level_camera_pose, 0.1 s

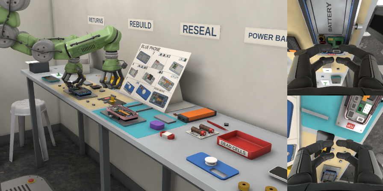R -148 396 1457, 0 100 0, -59 0 -81, 4, tips 18 -10 131, 18 10 131, -18 10 131, -18 -10 130. L -394 450 1713, -14 97 20, -82 0 -57, 15, tips 18 15 131, 18 -15 131, -18 -10 131, -18 10 131. Base. Camera 485, 0 28 96, 100 0 0
R463599614500600500441500419004t500500500i500500500m500500500r500500500 L401612678486597520418500443015t500500500i500500500m500500500r500500500 B500500500

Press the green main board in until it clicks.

R463599614500600500441500419005 L402613678486597520418500443006t500495500i500505500m500505500r500495500
